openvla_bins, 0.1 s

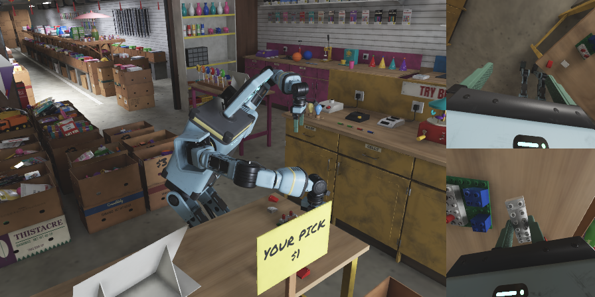R 404 342 1526, 5 93 38, 80 19 -57, 30. L 415 -121 1883, 5 92 38, -42 36 -83, 110. Base. Camera 984, -4 -92 -38

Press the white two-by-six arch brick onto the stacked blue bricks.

121 120 136 128 139 133 0 128 128 128 128 128 128 255 128 128 128
